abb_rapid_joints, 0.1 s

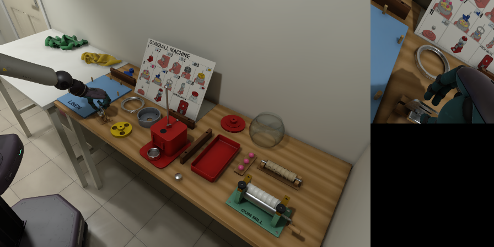R joints -42 18 -15 110 9 14 -5, 495 258 69, 3 1 -100, 89 45 3, 20, tips 15 29 124, 24 64 125, 6 64 125, -10 40 66, -22 39 60. Torso joints 534. Base. Camera 730 -745 823, 12 73 -67, 99 -17 0
MoveAbsJ [-42.4,17.7,-14.7,109.9,9.3,14.1,-5.1], vmax, fine, tool0;
g_MoveTo 20.0;
Set_thumb [15.2,29.2,124.1];
Set_index [24.1,64.4,125.3];
Set_middle [6.0,63.9,124.8];
Set_ring [-10.3,40.5,65.8];
Set_little [-21.7,38.7,59.7];
Set_torso [534.2];
Set_base [0.0,0.0,0.0];

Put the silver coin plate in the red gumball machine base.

MoveAbsJ [-42.4,17.8,-14.6,110.0,9.4,13.9,-5.2], vmax, fine, tool0;
g_MoveTo 18.8;
Set_thumb [15.2,31.1,124.2];
Set_index [24.1,61.9,125.3];
Set_middle [6.0,62.0,124.8];
Set_ring [-10.3,40.2,65.5];
Set_little [-21.4,38.7,59.7];
Set_base [0.2,0.1,0.0];
